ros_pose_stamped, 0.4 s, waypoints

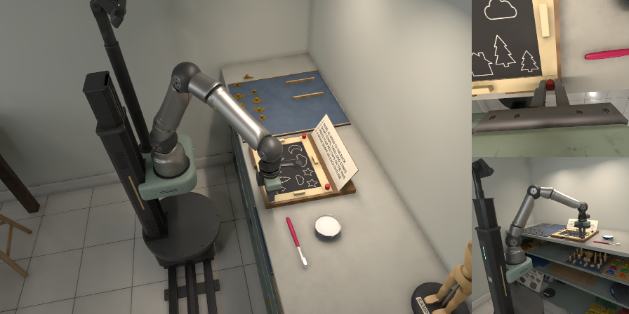R 401 -378 45, 0 0 -100, 0 -100 0, 16. Base. Camera 232 -1122 1010, 6 70 -71, 98 -16 -8
pose: {position: {x: 0.4010, y: -0.3777, z: 0.0454}, orientation: {x: -1.000, y: 0.001, z: -0.001, w: 0.001}}
gripper: {position: 0.0159}
base: {forward: 0.0000, left: 0.0000, turn_left: 0.000}

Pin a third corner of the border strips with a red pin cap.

pose: {position: {x: 0.4010, y: -0.3778, z: 0.0454}, orientation: {x: -1.000, y: 0.000, z: 0.000, w: -0.003}}
gripper: {position: 0.0299}
base: {forward: 0.0000, left: -0.0004, turn_left: 0.000}
